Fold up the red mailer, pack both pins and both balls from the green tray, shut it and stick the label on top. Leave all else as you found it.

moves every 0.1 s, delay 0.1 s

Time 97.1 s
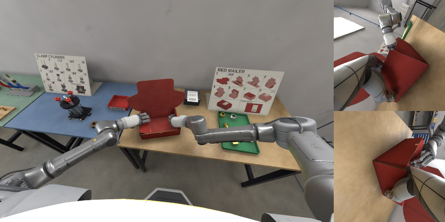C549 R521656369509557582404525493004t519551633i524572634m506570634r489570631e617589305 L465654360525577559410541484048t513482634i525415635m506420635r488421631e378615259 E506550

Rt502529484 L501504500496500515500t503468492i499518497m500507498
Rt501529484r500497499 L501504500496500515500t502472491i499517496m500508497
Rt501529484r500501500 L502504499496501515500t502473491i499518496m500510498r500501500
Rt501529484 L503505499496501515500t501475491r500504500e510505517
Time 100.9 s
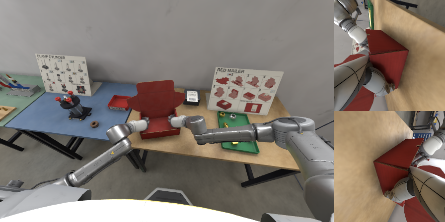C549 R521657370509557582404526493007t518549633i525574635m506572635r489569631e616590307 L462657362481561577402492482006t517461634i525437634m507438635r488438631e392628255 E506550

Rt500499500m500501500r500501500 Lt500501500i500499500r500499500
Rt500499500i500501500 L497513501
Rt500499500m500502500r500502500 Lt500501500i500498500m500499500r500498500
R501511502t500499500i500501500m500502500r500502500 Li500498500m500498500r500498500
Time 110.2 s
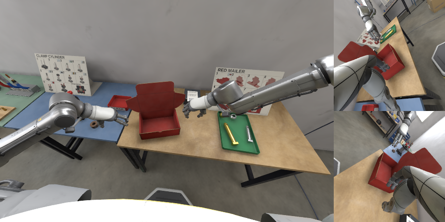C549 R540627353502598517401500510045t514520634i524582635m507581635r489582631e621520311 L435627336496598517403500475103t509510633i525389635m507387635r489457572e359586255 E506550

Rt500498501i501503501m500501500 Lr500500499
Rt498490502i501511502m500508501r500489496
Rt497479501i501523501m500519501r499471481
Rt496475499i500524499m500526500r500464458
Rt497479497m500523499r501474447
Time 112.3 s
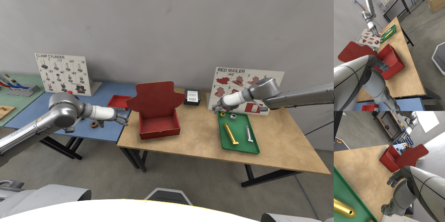C549 R590632368497596528400499494055t513517634i525588635m507589635r489543570e640531294 L434627336496598517403500475103t509510633i525389635m507387635r489457571e358586255 E506550

R547514513504495500500r500500501
R545516513503495500500
R542521511503496499500
R538525509503497499500
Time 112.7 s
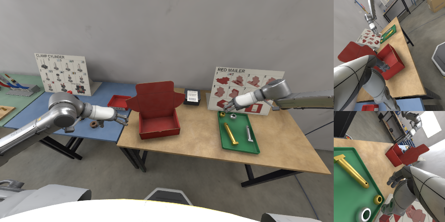C549 R610638374494595532401499486058t513514634i525588635m507589635r489543571e641542295 L434627336496598517403500475103t509510633i525389635m507387635r489457571e358586256 E506550

R525519505
R510508501
hold
hold
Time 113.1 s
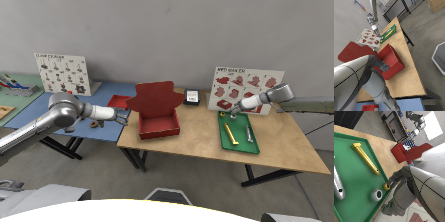C549 R618645376494594534401499484058t513514634i525588635m507589635r489543571e640548296 L434627336496598517403500475103t509510633i525389635m507387635r489457571e358586255 E506550

hold
hold
R500499500
R499499501
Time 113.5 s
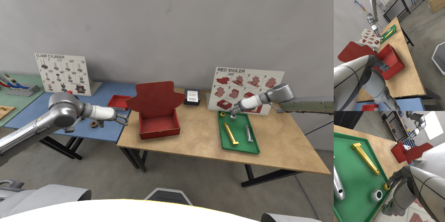C549 R618644376494594534401500484058t513514634i525588635m507589635r489543571e640547296 L434627336496598517403500475103t509510633i525389635m507387635r489457571e358586256 E506550

hold
hold
hold
R499512499
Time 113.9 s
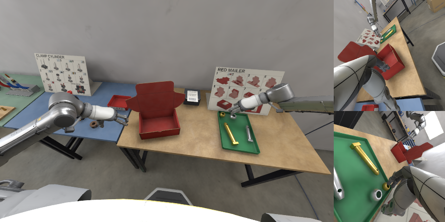C549 R618644376494594534401500484058t513514634i525588635m507589635r489543571e640547296 L434627336496598517403500475103t509510633i525389635m507387635r489457571e358586255 E506550

R498524500
R497528500
R498522500
R500516499
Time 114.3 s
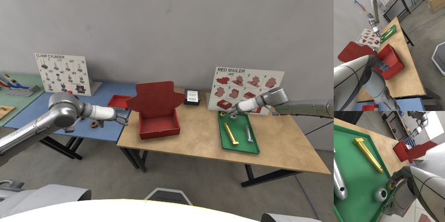C549 R617653377494594533401500484058t513514634i525588635m507589635r489543571e637556298 L434627336496598517403500475103t509510633i525389635m507387635r489457571e358586255 E506550

R502511498
R502508499
R502508499
hold
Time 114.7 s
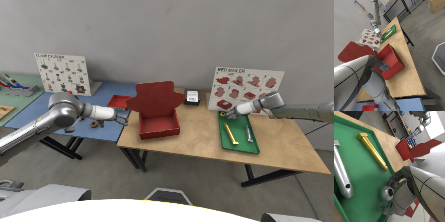C549 R618659377494594534401500484058t513514634i525588635m507589635r489543571e636560299 L434627336496598517403500475103t509510633i525389635m507387635r489457571e358586256 E506550

hold
Rt500502500i501498500m500498500
Rt501505500i501495500m500495500
hold
R501501499t501505500m500495500
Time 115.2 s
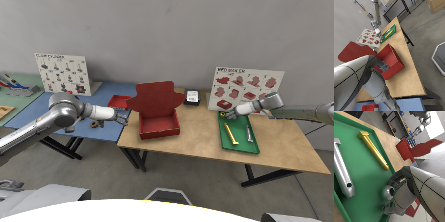C549 R618659377494594534401499484052t513517634i526586635m507585635r489543571e636560299 L434627336496598517403500475103t509510633i525389635m507387635r489457571e358586256 E506550

Rt501504500i500495500m500495500
Rm500495500
Rt500503500i500495500m500495500
Rt500503500i500495500m500495500
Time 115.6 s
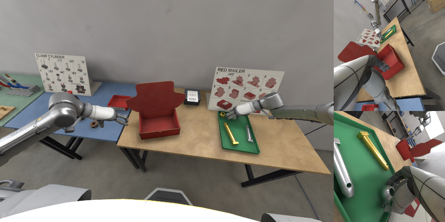C549 R618659377494594534401499484044t514521634i525584635m507579635r489543571e636560299 L435627336496598517403500475103t509510633i525389635m507387635r489457571e358586256 E506550

Rt500503500m500495500
Rt500503500i500495500m501500500
Rt500503500m500501500
Rt500499500i500495500
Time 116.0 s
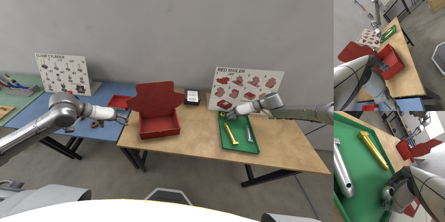C549 R618659377494594534401499484040t514523634i525581635m507577636r489543571e636560299 L435627336496598517403500475103t509510633i525389635m507387635r489457571e358586256 E506550

hold
Ri500495500
Rt500499500i501495500
hold
Ri501495500
Rt500503500i500498500m500498500
Rt501510499i499495499m500495499r500500498
Rt501517497i499492498m500492497r500500497
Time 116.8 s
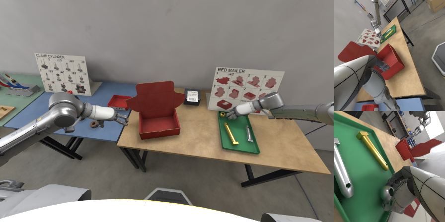C549 R618659377494594534401499484037t514524634i525578636m507576635r489543571e637560299 L435627336496598517403500475103t509510633i525389635m507387635r489457571e358586256 E506550

Rt501518496i499490498m500492497r500500497
Rt501518496i499488498m500491497r500500497
Rt501517496r500500497
Rt501517496r500500497
Rt501517496r500500497
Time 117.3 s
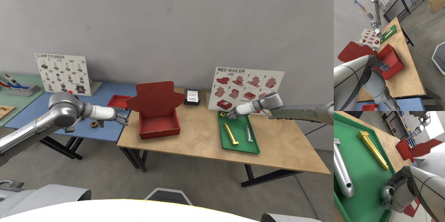C549 R618659377494594534401499484034t514525634i525577636m507575635r489543566e636560299 L435627336496598517403500475103t509510633i525389635m507387635r489457571e358586256 E506550

R501500499t501517496r500501497
R501494499t501517496r500501497
R501486499t501517496r500501497
R500476499t500517496r500501498e503480500
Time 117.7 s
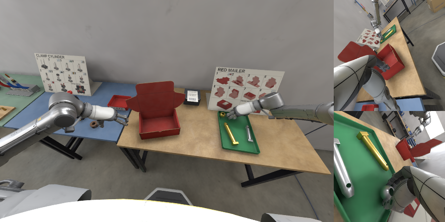C549 R618658377494594534401500484034t514525634i525576636m507575635r489544563e637558298 L434627336496599517403500475103t509510633i525389635m507387635r489457571e358586255 E506550

R500470499t500518496
R500465499t500518496r500501499
R500466498t500518496r499502499
R500477498t500518496
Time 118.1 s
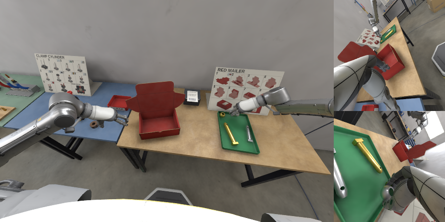C549 R618646377495594534401500484034t514525634i525576636m507574635r489546561e640548296 L434627336496598517403500475103t509510633i525389635m507387635r489457571e358586255 E506550

R500490499t500518495
Rt500518495
Rt500518495
R496497498t500518496
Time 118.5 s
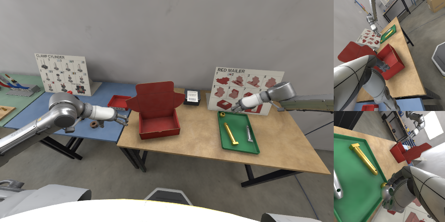C549 R618642377495594534401500484034t514525634i525576636m507575635r488547560e640546296 L434627336496598517403500475103t509510633i525389635m507387635r489457571e358586255 E506550

R480489497t500518496i499490497m500493498
R463481495t500518496
R452479493t500518495
R449483492t500518496i499490498e495480505
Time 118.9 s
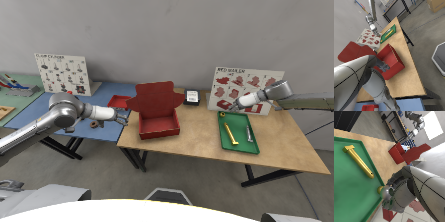C549 R608638376495594534401500484034t514525634i526576635m507575635r488547560e640540295 L434627336496598517403500475103t509510633i525389635m507387635r489457571e358586255 E506550

R448487492t500518496
R447490492t500518496
R447492492t500517496
R447493492t500517496
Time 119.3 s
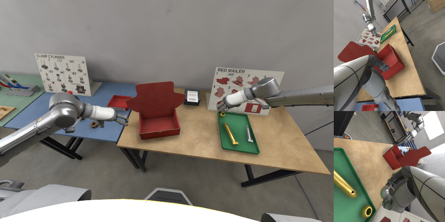C549 R586634372495594534401500484034t514525634i526577635m507575635r488547560e637534298 L434627336496599517403500475103t509510633i525389635m507387635r489457571e358586255 E506550

R448494492t500517496
R448495492t500517496
R447496492t500517496
R447496493t500517496
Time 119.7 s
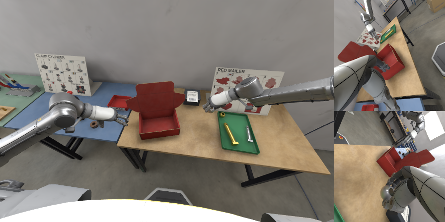C549 R565632369495594534401500484034t514525634i526577635m507575635r488547560e631532305 L434627336496598517403500475103t509510633i525389635m507387635r489457571e358586255 E506550

R447497494t500517496
R447499495t500517496
R448500496t500517496
R448501497t500517496
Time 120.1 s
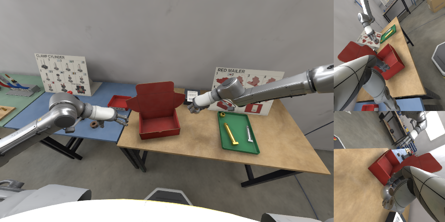C549 R542632367495594533401500484034t514525634i526577635m507575635r488547560e620531314 L435627336496598517403500475103t509510633i525389635m507387635r489457571e359586255 E506550

R447501498t500517496
R447503499t500517496
R449505502t500517496
R450507506t500517496
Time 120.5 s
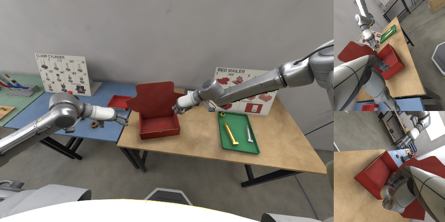C549 R520634367495594533401500484034t514525634i526577636m507575635r488547560e605533324 L435627336496598517403500475103t509510633i525389635m507387635r489457571e359586255 E506550

R452509510t500517496
R458513512t500517495 L501499499
R475522509t500517495
R492531503t500517495
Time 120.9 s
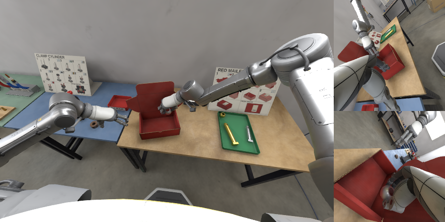C549 R501639371495594533401500484034t515526634i526577636m507575635r488547560e590540330 L435627336496598517403500475103t509510633i525389635m507387635r489457571e359586255 E506550

R502536499t500517496
R503534498t500517496
R502526499t500517496
R501518499t500517496
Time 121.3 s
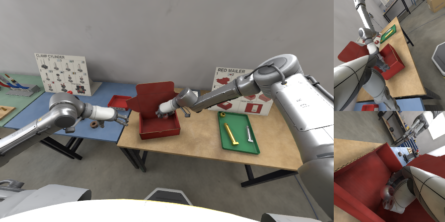C549 R500654371495594533401500484034t515526633i526577636m507575635r488547560e589554330 L435627336496598517403500475103t509510633i525389635m507387635r489457571e359586255 E506550

R500513499t500517496
R501510498t500517496
R501505499t500517496
R501500499t500517496
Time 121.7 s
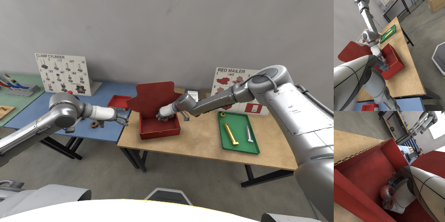C549 R501660371495594533401500484034t515526633i526577635m507575635r488547560e589558329 L435627336496598517403500475103t509510633i525389635m507387635r489457571e359586255 E506550

R501499499t500517496
Rt500517496
Rt500517496
Rt500517496
Rt500517496
R502499498t500517496
Rt500517496
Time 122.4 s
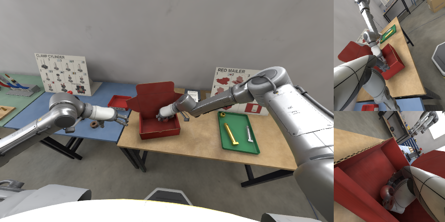C549 R501660371494594534401500484034t515526633i526577636m507575635r488547560e589558329 L435627336496598517403500475103t509510633i525389635m507387635r489457571e359587255 E506550

Rt500517496
Rt500517496
Rt500517496
Rt500509498i499494499m500496499
Rt500501500i500499500m500499500
Rt500499500i500501500m500501500
hold
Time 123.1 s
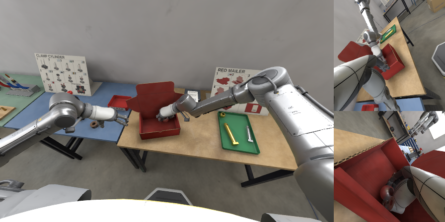C549 R501660371494594534401500484036t514523634i526577636m507575635r488547560e589558329 L435627336496598517403500475103t509510633i525389635m507387635r489457571e359587255 E506550

Rt500500499i500502500m500502500
Ri500502500
Rt499496500i500506500m500506500
Rt499495501i500507500m500506500r500498505
Rt499495501r500499505
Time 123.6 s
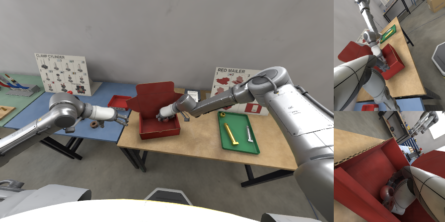C549 R501660371495594534401500484043t514521633i526581636m507579635r488547560e589558329 L435627336496598517403500475103t509510633i525389635m507387635r489457571e359587255 E506550

Rt500498500i499502500r500499506
R501498500i499499500r501499506
Rt500501500i500498500
R501493499r501498504
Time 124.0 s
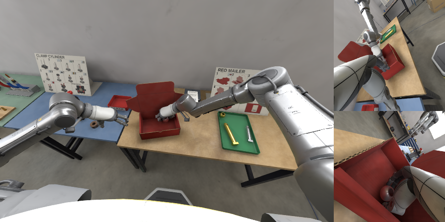C549 R501659372495594534401500484049t513518634i525584636m507583635r489545568e589558329 L435627336496598517403500475103t509510633i525389635m507387635r489457571e359587255 E506550

R501484499r500499502
R501474499r500499502
R500467499
R500463499
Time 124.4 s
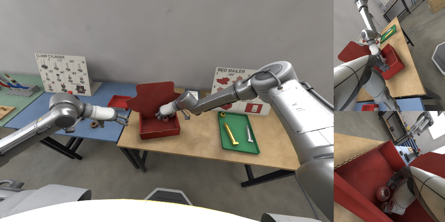C549 R501652371495594534401500484048t513519634i526583636m507583635r489543571e590550330 L435627336496598517403500475103t509510633i525389635m507387635r489457571e359587255 E506550

R501462499
R511466494
R528474486498500500500
R543482481497500500500
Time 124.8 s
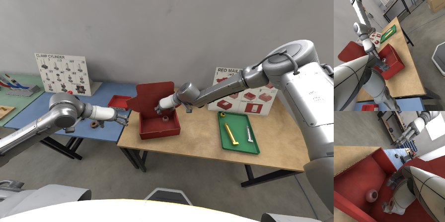C549 R504638370495594534401500484048t513519634i526583636m507583635r489543572e595536328 L435627336496599517403500475103t509510633i525389635m507387635r489457571e359586255 E506550

R550487481496500500500
R551491482495501500500
R551494485495501499500
R551496486494501499500
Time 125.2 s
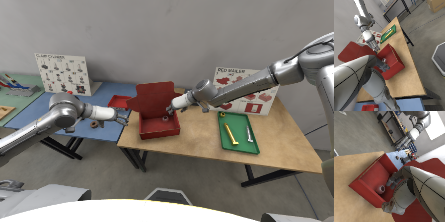C549 R523633363495596529401499485048t513519634i526583636m507583635r489543572e611530320 L435627336496598517403500475103t509510633i525389635m507387635r489457571e359587255 E506550

R552497487494501499500
R553499488494501499500
R553500489493501499500
R553501489493501499500
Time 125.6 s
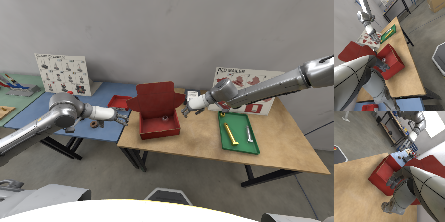C549 R545632358496598522401499487048t513519634i526583636m507583635r489543572e623526311 L435627336496598517403500475103t509510633i525389635m507387635r489457571e359587255 E506550

R553503490493501499500
R553504490494502499500e522505480
R553506489494502499500e524512478
R553508488493501499500e524519478
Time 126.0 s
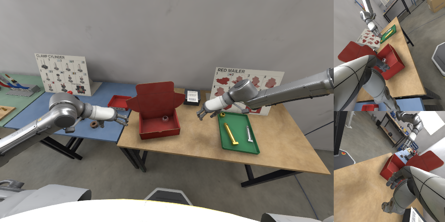C549 R566633354497599513401499489048t513519634i526583636m507583635r489543572e634527301 L435627336496599517403500475103t509510633i525389635m507387635r489457571e359587255 E506550

R552510488493501499500e522520478
R552513487494501499500e517517482
R550516486494501499500e513513485
R546518484495501499500e511514487
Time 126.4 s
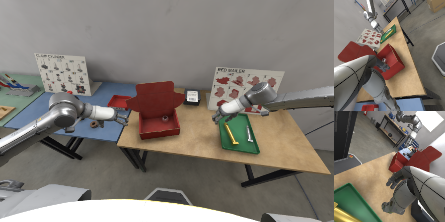C549 R587637349498600505400499490048t513519634i526583636m507583635r489543572e642533292 L434627336496598517403500475103t509510633i525389635m507387635r489457571e358586256 E506550

R541522481496501499500e512519485
R530519484e510517487
R515510491499500499500
hold
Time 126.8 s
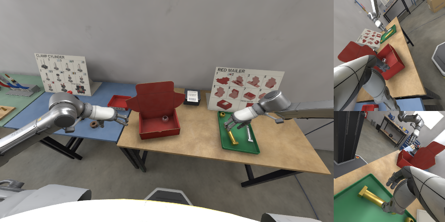C549 R602645343499600500400499492048t513519634i526583636m507583635r489543572e646539287 L434627336496598517403500475103t509510633i525389635m507387635r489457571e358587256 E506550

hold
hold
hold
hold
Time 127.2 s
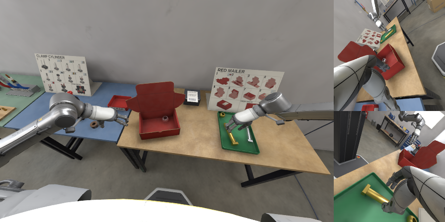C549 R603646343500600500400500491048t513519634i526583636m507583635r489543572e646539287 L435627336496598517403500475103t509510633i525389635m507387635r489457571e359587255 E506550

R499499499
hold
hold
hold
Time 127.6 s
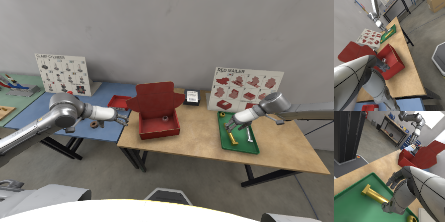C549 R602646343500600500400500491048t513519634i526583636m507583635r489543572e646539288 L434627336496598517403500475103t509510633i525389635m507387635r489457571e358587256 E506550

R500512498t501503500i500496500m500497500
R500524498i500498500m500499500r500500499
R500527498t501509499i499496499m500496499r500501498
R500523499t500501500i500498500m500498500r500500499
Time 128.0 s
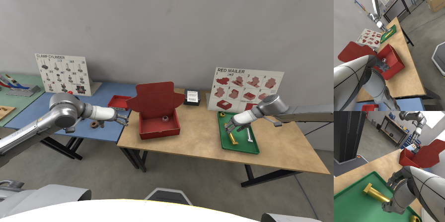C549 R602652343499600499400499491043t514521634i526580635m507581635r489543571e645545289 L434627336496598517403500475103t509510633i525389635m507387635r489457571e358587256 E506550

R501517499t500502500i500498500
R502511499t500507499i500495500m500496500r500500499
R503508499t500499500i500499500m500500501r500500501
R502507500i500501500
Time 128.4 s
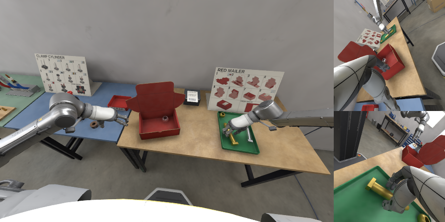C549 R603659343499600500400499491034t515527633i526576635m507577635r489544570e644549290 L434627336496598517403500475103t509510633i525389635m507387635r489457571e358587255 E506550

R501505499m500501500
hold
hold
Rt500501500i500499500m500499500
